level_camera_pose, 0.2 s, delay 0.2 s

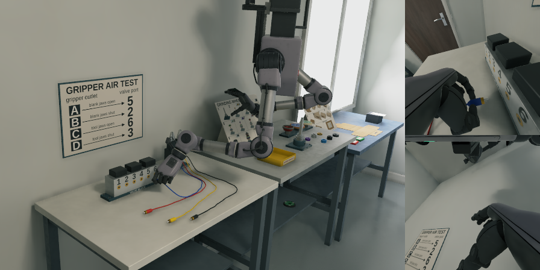R 167 441 1968, -92 17 -36, -24 -96 16, 96, tips 15 -12 123, 26 105 124, 5 106 125, -16 106 122, -40 102 103. L -150 704 1521, -26 94 23, 47 -8 88, 2, tips 15 -33 108, 22 -56 110, 5 -45 63, -12 -43 56, -28 -40 51. Base. Camera 746, 1 30 95, 100 -5 0
R542610742408517464476404516096t500500500i500500500m500500500r500500500l500500500 L462676630474594523547492588002t500500500i500500500m500500500r500500500l500500500 B500500500

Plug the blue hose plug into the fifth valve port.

L455676636475594524549491587000t502494498i500505497
